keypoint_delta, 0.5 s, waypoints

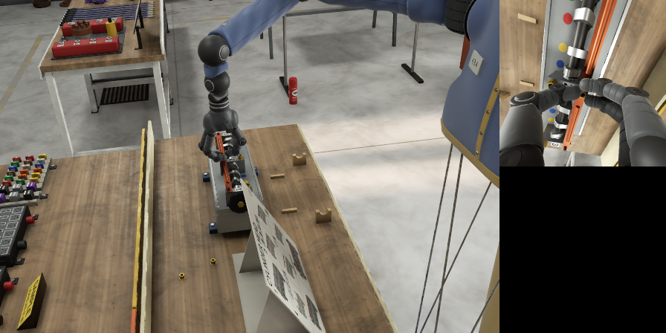R -132 904 1526, 0 100 1, -94 0 -34, 1, tips 0 -14 159, 15 4 157, -15 14 160. Base. Camera 1081, -3 52 85, 100 5 0

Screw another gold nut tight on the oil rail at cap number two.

R492500501497500485506500512t500508496i500500500m500492496 B500500500
